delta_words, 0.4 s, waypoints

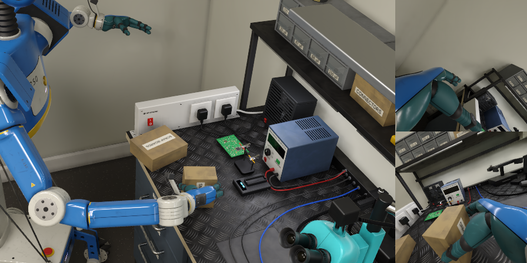R 106 1143 1228, -8 47 88, 100 -1 10, 96, tips 15 -9 124, 21 105 123, 4 102 126. L -140 957 1849, 78 8 -62, -60 -21 -77, 96, tips 15 12 123, 21 -106 124, 4 -106 125. Base. Camera 2008, 5 60 79, 100 -9 0

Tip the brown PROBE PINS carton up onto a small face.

R right 1 up 4 near 5t500487494i500515491m500516492 L right 0 B500500500
